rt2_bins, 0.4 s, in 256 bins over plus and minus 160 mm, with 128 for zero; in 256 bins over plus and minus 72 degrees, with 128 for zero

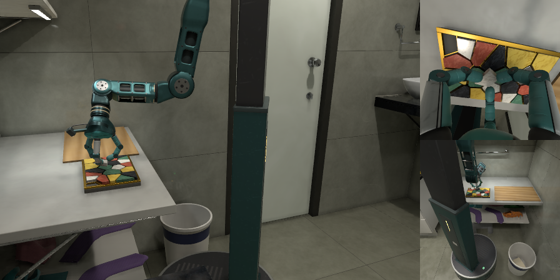R 365 192 57, 1 -1 -100, 23 -97 1, 27, tips 0 -23 136, 19 11 136, -18 10 136. Base. Camera -193 1189 470, 18 -94 -29, -98 -19 1

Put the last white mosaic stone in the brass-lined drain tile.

0 122 188 122 127 128 176 233 128 129 127 129 127 128 128 127 128 128 128 128
